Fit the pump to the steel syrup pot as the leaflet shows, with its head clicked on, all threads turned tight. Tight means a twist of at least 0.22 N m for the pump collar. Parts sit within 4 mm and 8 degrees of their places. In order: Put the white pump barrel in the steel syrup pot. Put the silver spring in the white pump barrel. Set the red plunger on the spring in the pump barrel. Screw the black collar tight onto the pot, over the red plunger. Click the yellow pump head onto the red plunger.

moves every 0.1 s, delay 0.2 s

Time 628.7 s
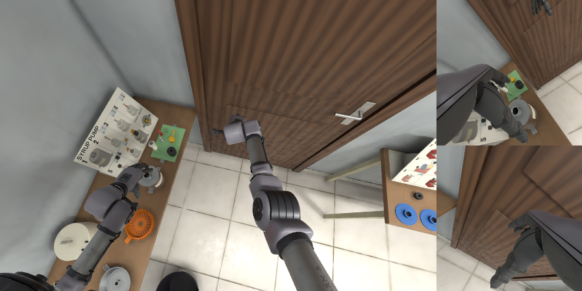C568 R519709352500600500524500597096t515488623i526605624m505606625r484606622l460602603e536624257 L425700288500600500476500403096t515512623i526395624m505394625r484394622l460398603e399634187

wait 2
Lr501511501l500502501
Lr504542494l505524507
Lr505563467l511553495
Lr503549448l512559467
Lr501521458l507537454
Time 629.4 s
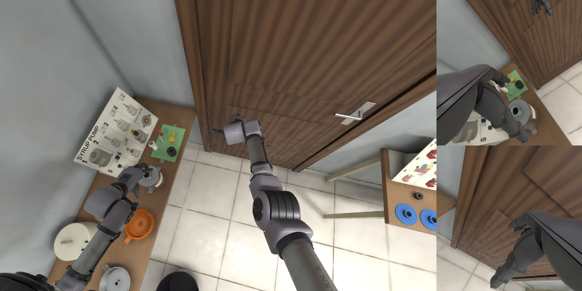C568 R519709352500600500524500597096t515488623i526605624m505606625r484606622l460602603e536624257 L425700288500600500476500403096t515512623i526395624m505394625r487425620l464414609e399634187

Lr500503480l501509467
Lr500501493l499498485
Lr500500495l500499494
R504505496 L498494498500502501500t500497501i500503501m500504500
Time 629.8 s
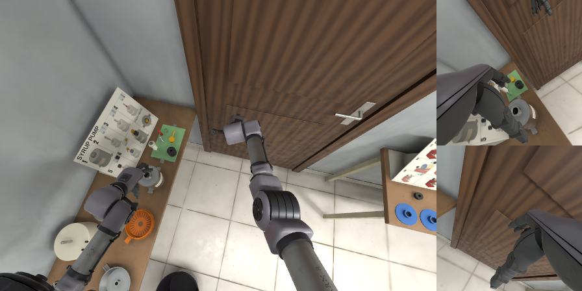C568 R519709352500600500524500597096t515488623i526605624m505606625r484606622l460602603e536624257 L425700288500600500476500403096t515512623i526395624m505394625r489460570l473463564e399634187

R510513490500502500500 L496486495501505503500t500493501i499507501m500507500
R517523482499503499500 L495480492502508504500t500490501i499510501m500510500l500500499
R521528477499503499500 L497481492502508503500t500489500i499510500m500510500
R524532472500503499500 L499486495501506502500t500490500i499509500m500511500
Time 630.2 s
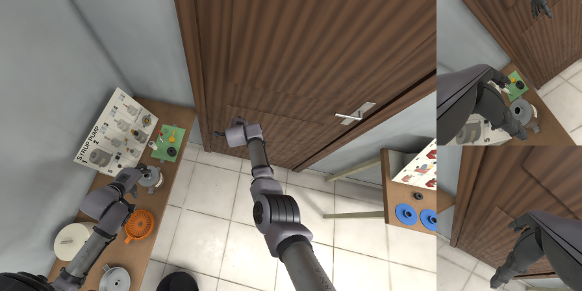C568 R521712349500600500526500597096t515488623i526605624m505606625r484606622l460602603e537626255 L424696286497600501472500404092t515507624i525401626m505399625r489460566l473462560e396631187

R525534467500503498500 L500494497t500490500i499510500m500511500
R524534464500503498500 Lt500490500i499510500m500511500
R523532462499503498500 Lt500489500i499510500m500511500
R521531460499503498500 Lt500489500i499510500m500511500
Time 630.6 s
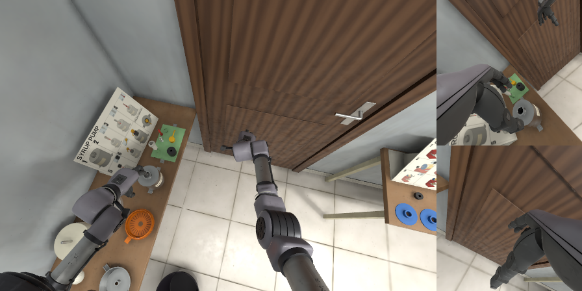C568 R531725337502600499530500595096t515488623i526605624m505606625r484606622l460602603e540634246 L423691284495600503465501406066t515494624i524414626m505413625r489460566l473462559e390626186

R519529458500502498500 Lt500493500i500503500m500503500r500500499
R517528455500502498500 Lt501475495i499512498m500511497r500500498l500500498
R515526453499502498500 Lt500501500i500502500m500502500r500499500l500501500
R513523454499501498500 Lt500503501r500500501l500500501
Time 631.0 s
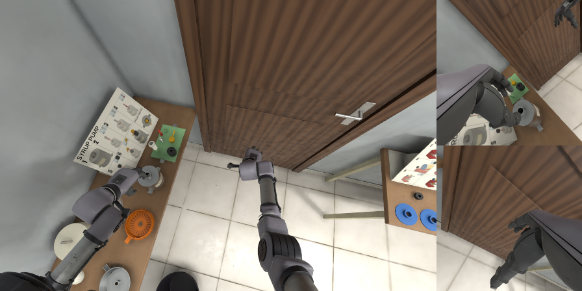C568 R540738320505600498533500594096t515488623i526605624m505606625r484606622l460602603e542643232 L423691284495600503465501406043t515482624i523423626m505424625r489460566l473462559e390626186

R511521453500501498500 Ll500500501
R508520449 Li500499500
R506517448500500498500 Lt500501500
R504514448
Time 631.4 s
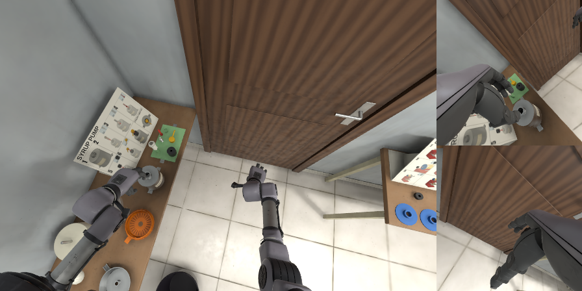C568 R545747300507600498535500594096t515488623i526605624m505606625r484606622l460602603e542649215 L423691284495600503465501406039t515480625i523425626m505426625r489460566l473462560e390626186

R501512447
R499509445499500499500
R496505446499499499500
R494502448
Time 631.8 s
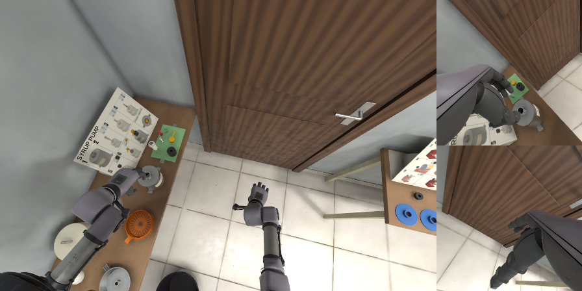C568 R547753278509600497535499594096t515488623i526605624m505606625r484606622l460602603e541651196 L423691284495600503465501406040t515481625i523426626m505426625r489460566l473462560e390626186

R493501450500499500500
R493499461
R494498470
R496498482
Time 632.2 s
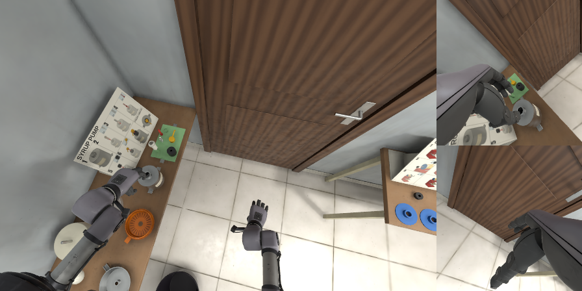C568 R544754257510599497533500594096t515488623i526605624m505606625r484606622l460602603e537649177 L423691284495600503465501406040t515481625i523426626m505426625r489460566l473462560e390626186

hold
R500500499
hold
hold
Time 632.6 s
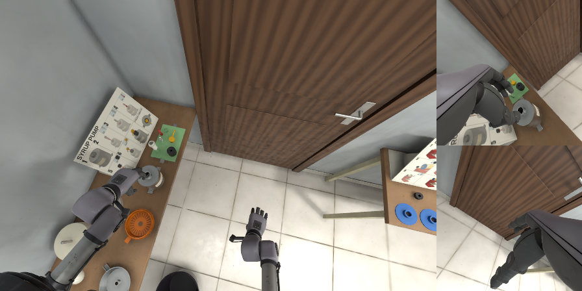C568 R543753250510599497533499594096t515488623i526605624m505606625r484606622l460602603e536647170 L423691284495600503465501406040t515481625i523426626m505426625r489460566l473462560e390626186

R500500500 B502498502
B506493508
B512486516
B519479525
B525473532
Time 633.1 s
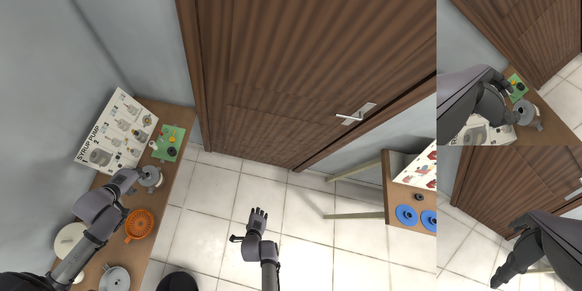C568 R543753250509600497533500594096t515488623i526605624m505606625r484606622l460602603e536647170 L423691284495600503465501406040t515481625i523426626m505426625r489460566l473462560e390626186

B531468539
B536462546
B541458551
B544454555
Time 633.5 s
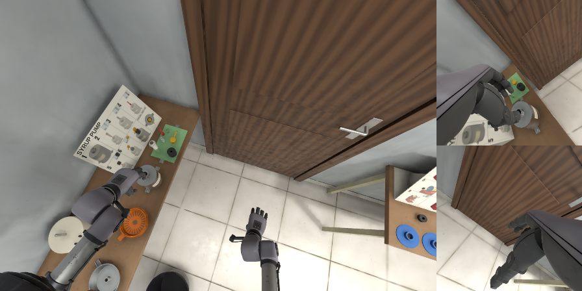C568 R543753250510599497533500594096t515488623i526605624m505606625r484606622l460602603e536647170 L423691284495600503465501406040t515481625i523426626m505426625r489460566l473462560e390626186

B547452559
B549451561
B551449564
B552448564
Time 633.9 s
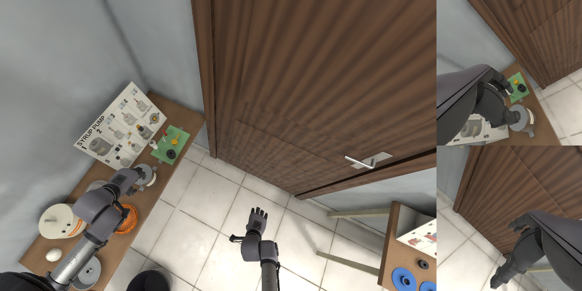C568 R543753250510599497533500594096t515488623i526605624m505606625r484606622l460602603e535647170 L423691284495600503465501406040t515481625i523426626m505426625r489460566l473462560e389626186

B550449563
B549450562
B546453558
B543456554
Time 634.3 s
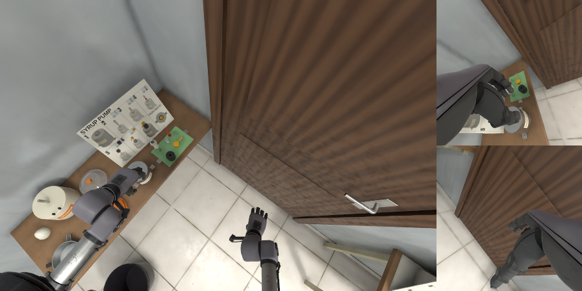C568 R543753250510599497533500594096t515488623i526605624m505606625r484606622l460602603e535647170 L423691284495600503465501406040t515481625i523426626m505426625r489460566l473462560e389626186

B539460549
B534465543
B528470536
B522476529
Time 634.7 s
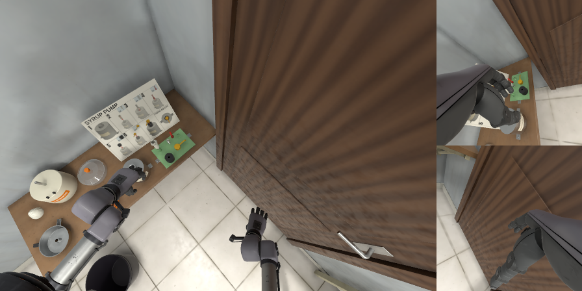C568 R543753250510599497533499594096t515488623i526605624m505606625r484606622l460602603e535647170 L423691284495600503465501406040t515481625i523426626m505426625r489460566l473462560e389626186

B516482521
B510489513
hold
hold
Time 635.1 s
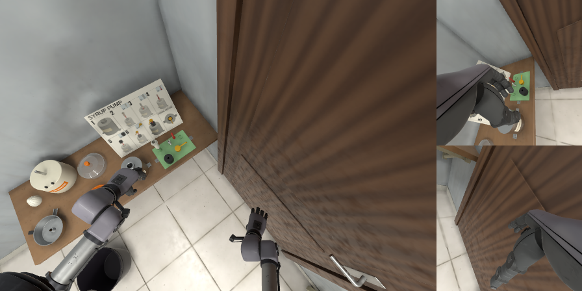C568 R543753250510599497533500594096t515488623i526605624m505606625r484606622l460602603e536647170 L423691284495600503465501406040t515481625i523426626m505426625r489460566l473462560e390626186

B500500500
R500502500 L500502500
R501506501e500507500 L501507500e500507500
R500513500e500514499 L500513500e499514500
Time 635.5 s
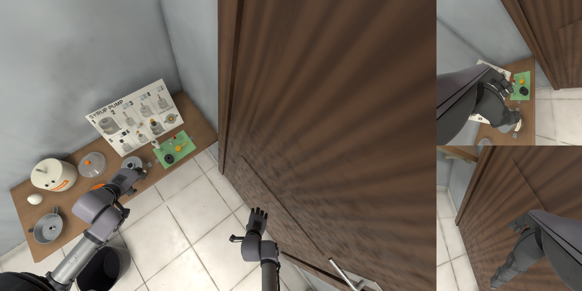C568 R543753250509600497533500594096t515488623i526605624m505606625r484606622l460602603e536647170 L423691284495600503465501406040t515481625i523426626m505426625r489460566l473462560e390626186

R500520499e500520499 L500519500e499520500
R500524500e501522502 L500524500e502523500
R500528500e501524505 L500528500e505525499
R500525500e501522503 L500525500e503523499
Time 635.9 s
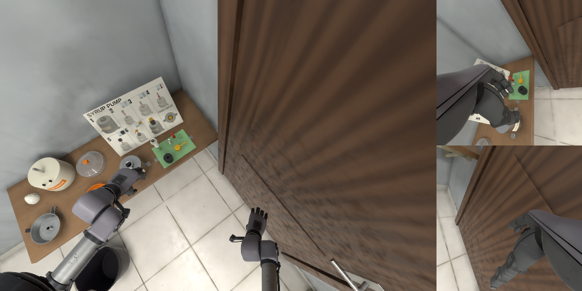C568 R543753250510599497533500594096t515488623i526605624m505606625r484606622l460602603e536647170 L423692284495600503465501406040t515481625i523426626m505426625r489460566l473462560e390626186

R500522501e500522501 L500523500e501522500
R500520501e500522500 L500521500e500521500
R500521500e500521500 L500520500e500521500
R500522500e500521500 L500521500e500521500
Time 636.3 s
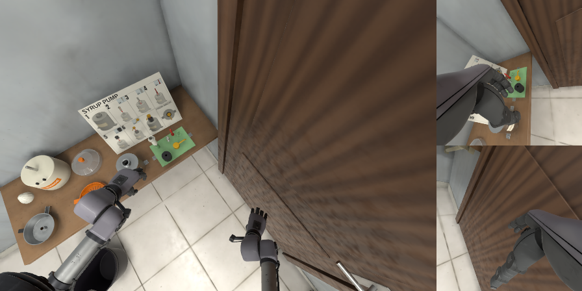C568 R543755250510599497533500594096t515488623i526605624m505606625r484606622l460602603e536648171 L423693284495600503465501406040t515481625i523426626m505426625r489460566l473462560e391627186

R500520500e500521500 L500521500e500521500
R500520500e500521499 L500521500e499521500
R500521500e500521499 L500520500e499521500
R500522500e500522500 L500521500e500522500
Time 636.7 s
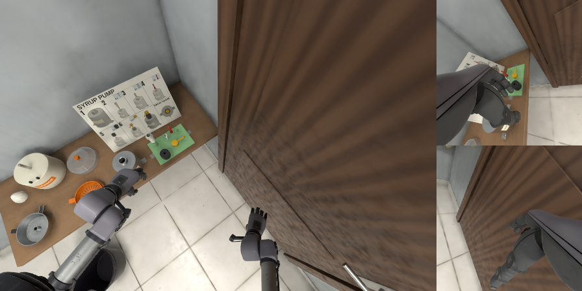C568 R543755250510599497533500594096t515488623i526605624m505606625r484606622l460602603e536648171 L423693284495600503465501406040t515481625i523426626m505426625r489460566l473462560e391627186

R500521500e500521499 L500521500e499521500
R500519500e499521498 L500520500e498520500
R500515500e499520495 L500516500e495518501
R500510500e499514496 L500509500e495512501
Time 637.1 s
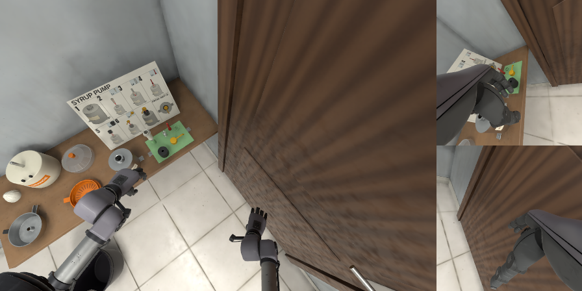C568 R543755250510599497533500594096t515488623i526605624m505606625r484606622l460602603e536648171 L423693284495600503465501406040t515481625i523426626m505426625r489460566l473462560e391627186

L500503500
hold
hold
hold
